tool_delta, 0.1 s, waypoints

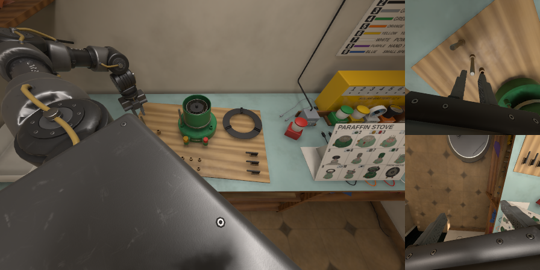R 422 335 -25, 0 100 0, -31 0 95, 110. L -319 609 544, 0 100 0, 80 0 60, 24. Base. Head 43 56. Camera 779, 0 83 56, 100 0 0

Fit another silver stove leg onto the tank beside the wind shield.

R501500500499500498500 L499500498499500499500 B500500500 E499500
